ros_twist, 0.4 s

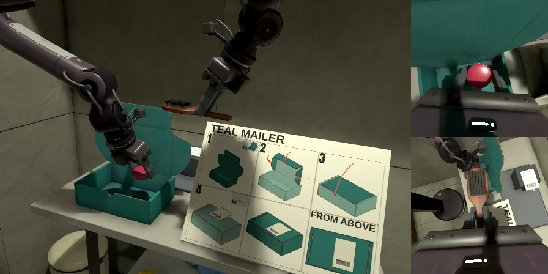R 509 -251 318, 8 49 -87, 98 -18 -1, 17. L 568 -59 100, 51 -13 -85, -26 -97 0, 57. Base. Camera -56 -432 454, 91 28 -32, 31 -95 7

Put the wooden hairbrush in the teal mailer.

right_twist: {linear: {x: 0.000, y: 0.000, z: 0.000}, angular: {x: 0.00, y: 0.00, z: 0.00}}
right_gripper: {position: 0.012}
left_twist: {linear: {x: 0.026, y: -0.007, z: -0.148}, angular: {x: 0.00, y: 0.00, z: 0.00}}
left_gripper: {position: 0.052}
cmd_vel: {linear: {x: 0.000, y: 0.000}, angular: {z: 0.000}}
